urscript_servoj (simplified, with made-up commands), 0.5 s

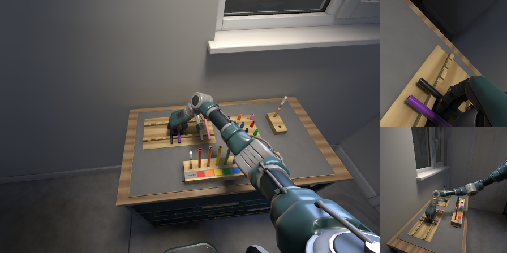R joints 45 14 -38 51 69 -68 -79, 629 -46 37, 12 -1 -99, 7 100 0, 18, tips 15 30 124, 24 64 125, 6 62 124, -10 41 66, -21 39 60. Torso joints 822. Base. Head -10 52. Camera 128 -16 716, 60 -11 -79, -17 -98 0
servoj([0.7824, 0.2465, -0.6639, 0.8911, 1.2054, -1.1791, -1.3713])
rq_move(206)
set_thumb([0.015, 0.030, 0.124])
set_index([0.024, 0.064, 0.125])
set_middle([0.006, 0.062, 0.124])
set_ring([-0.010, 0.041, 0.066])
set_little([-0.021, 0.039, 0.060])
set_torso([0.822])
set_base([0.000, 0.000, 0.0000])
set_head([-0.1759, 0.9077])

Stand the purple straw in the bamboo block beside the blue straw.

servoj([0.7820, 0.2461, -0.6662, 0.8911, 1.2030, -1.1806, -1.3694])
rq_move(244)
set_thumb([0.015, 0.038, 0.124])
set_index([0.024, 0.057, 0.125])
set_middle([0.006, 0.054, 0.125])
set_little([-0.021, 0.039, 0.059])
set_base([0.000, 0.000, 0.0003])
